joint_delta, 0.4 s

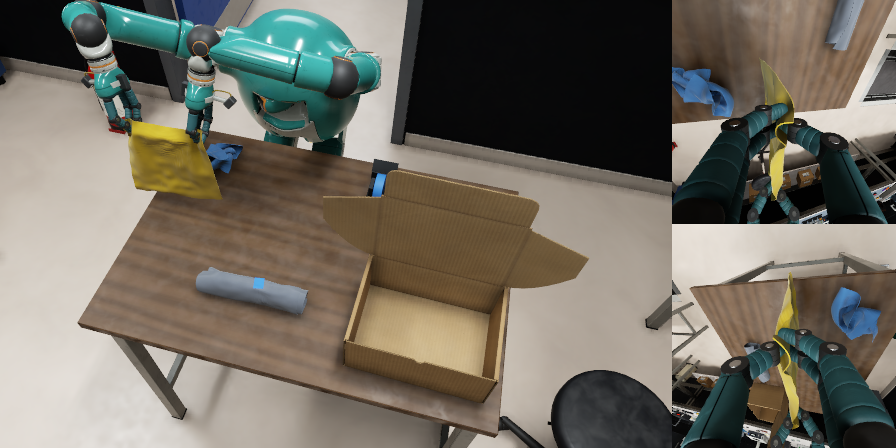R joints 151 91 -87 100 -61 93 48, 498 -262 261, 23 23 -95, -97 7 -22, 0, tips 0 -2 145, 12 2 146, -12 5 147. L joints 151 37 -75 79 -73 92 79, 499 -82 270, 29 -15 -95, 96 4 29, 0, tips 0 0 143, 12 -4 148, -12 -5 147. Torso joints 350. Base. Camera 1321 470 1184, -58 -15 -80, -25 97 1

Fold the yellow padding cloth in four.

R521505479503476521474500t500526483i500480489m500479488 L489484503481510495501501t500479486i500523487m500520489 T502
